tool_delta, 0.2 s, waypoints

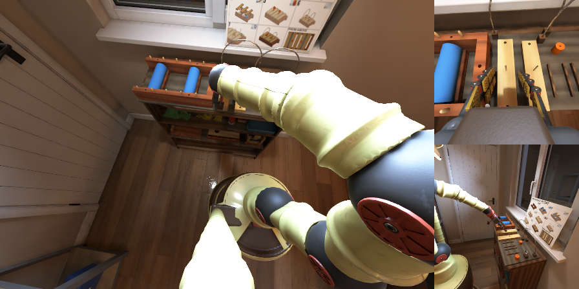R 41 541 502, 9 77 63, 99 0 -14, 60. Base. Camera 628, 0 93 36, 100 0 0

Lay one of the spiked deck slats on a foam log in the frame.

R500500511 B500500500
